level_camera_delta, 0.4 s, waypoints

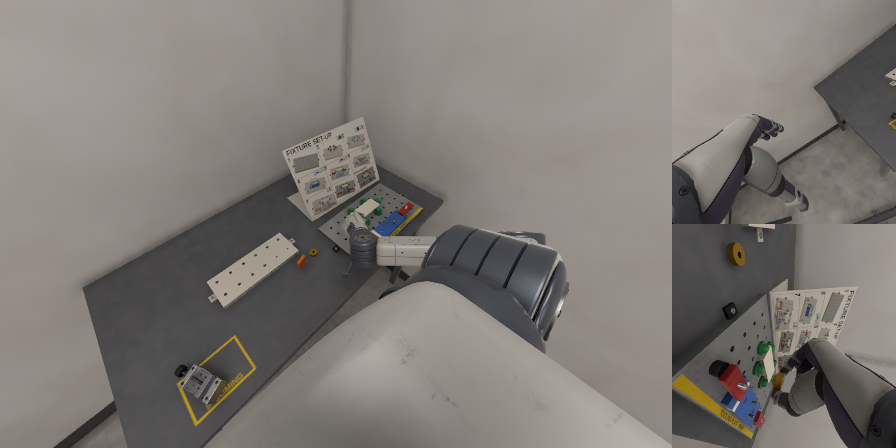R 97 605 488, 56 60 57, -71 1 70, 12, tips 15 28 124, 15 66 125, 7 45 63, -10 43 56, -22 42 50. L -561 236 -238, 0 100 0, 71 0 -71, 96, tips 15 12 123, 21 -106 124, 4 -106 125, -13 -107 122, -28 -104 102. Base. Head -45 50. Camera 720, 0 77 64, 100 0 0

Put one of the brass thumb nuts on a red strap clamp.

R521533492512502492488t501511497i502489497m500500500r500499500l501500500 L500500500500500500500 B500500500 E501500
